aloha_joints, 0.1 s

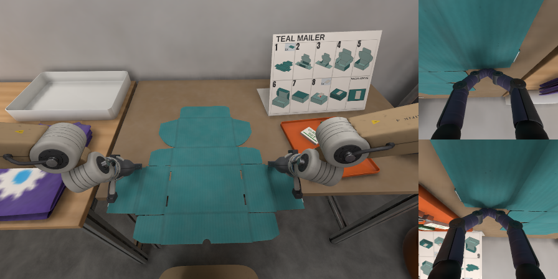R joints 91 32 -124 114 -48 -48 72, 450 -236 15, 58 0 -82, 0 100 0, 0, tips 0 -6 145, 0 3 146. L joints 84 38 -114 114 -51 -50 66, 450 243 15, 58 0 -81, 0 100 0, 0, tips 0 4 145, 0 -5 146. Torso joints 488. Base. Head -1 49. Camera 100 -2 553, 65 -1 -76, -2 -100 0
[1.471, 0.657, -1.987, 1.984, -0.894, -0.869, 1.146, 0.00, 0.000, 0.004, 0.145, 0.000, -0.005, 0.146, 1.585, 0.563, -2.157, 1.982, -0.839, -0.834, 1.260, 0.00, 0.000, -0.006, 0.145, 0.000, 0.003, 0.146, 0.488, 0.000, 0.000, 0.000, -0.022, 0.861]

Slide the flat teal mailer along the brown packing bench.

[1.469, 0.655, -1.989, 1.981, -0.898, -0.864, 1.146, 0.00, 0.000, -0.021, 0.129, 0.000, 0.032, 0.119, 1.583, 0.561, -2.158, 1.980, -0.841, -0.830, 1.261, 0.00, 0.000, 0.018, 0.129, 0.000, -0.033, 0.119, 0.487, 0.000, 0.000, 0.000, -0.022, 0.861]
